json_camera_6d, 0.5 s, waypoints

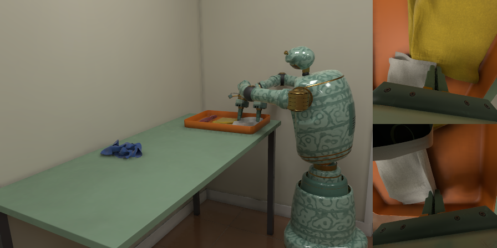R 463 -27 2141, -9 100 3, 52 2 86, 3. L 353 -41 2208, -15 99 6, 50 3 87, 4. Base. Camera 548, -5 -97 -24
{"right": {"position": [0.463, -0.027, 2.141], "rotation": [-0.851, -0.093, 0.518, 0.518, 0.019, 0.855], "gripper": 0.003}, "left": {"position": [0.353, -0.041, 2.208], "rotation": [-0.855, -0.162, 0.493, 0.496, 0.026, 0.868], "gripper": 0.004}, "base": [0.000, 0.000, 0.000]}

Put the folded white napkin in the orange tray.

{"right": {"position": [0.476, -0.032, 2.162], "rotation": [-0.851, -0.092, 0.516, 0.524, -0.131, 0.841], "gripper": 0.001}, "left": {"position": [0.365, -0.045, 2.231], "rotation": [-0.852, -0.171, 0.495, 0.516, -0.118, 0.848], "gripper": 0.006}, "base": [0.000, 0.000, 0.000]}
